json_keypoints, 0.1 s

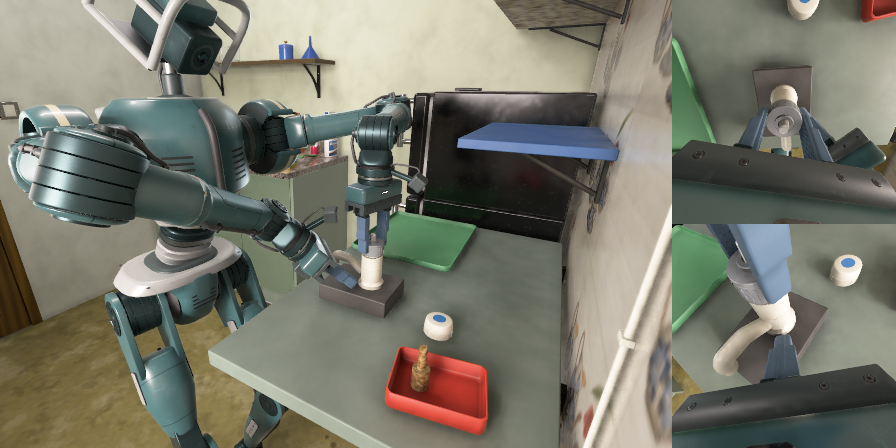R 385 120 950, 44 58 -68, 80 -60 1, 0. L 409 160 1026, 1 0 -100, -12 -99 0, 43. Base. Camera 756 -373 1308, -59 72 -36, 77 64 0
{"right": {"points": [331.3, 50.3, 1031.2, 376.5, 126.4, 949.7, 392.6, 114.5, 949.8]}, "left": {"points": [407.8, 159.6, 1146.1, 405.3, 128.4, 1026.1, 412.8, 190.6, 1026.1]}, "base": [0.0, 0.0, 0.000]}

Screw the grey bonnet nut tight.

{"right": {"points": [332.6, 50.8, 1018.7, 375.7, 124.8, 934.0, 392.0, 112.5, 934.1]}, "left": {"points": [409.2, 160.3, 1145.1, 407.2, 134.0, 1025.1, 413.5, 186.5, 1025.1]}, "base": [-0.2, 0.0, 0.000]}
